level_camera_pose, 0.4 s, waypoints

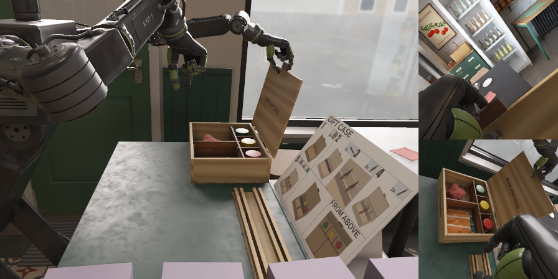R -61 176 782, -1 100 0, 51 0 86, 17, tips 15 24 124, 15 69 125, 6 43 74, -10 40 66, -21 39 59. L 272 182 1126, 36 93 -2, -93 36 5, 13, tips 15 -27 124, 15 -66 125, 6 -44 74, -10 -40 66, -22 -39 59. Base. Camera 1347, 1 38 92, 100 -4 0
R485544446499600500551500586017t500500500i500500500m500500500r500500500l500500500 L568546531536593498407536505013t500500500i500500500m500500500r500500500l500500500 B500500500

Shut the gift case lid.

Rt500501500 L566545531536593498407536505013i499500500
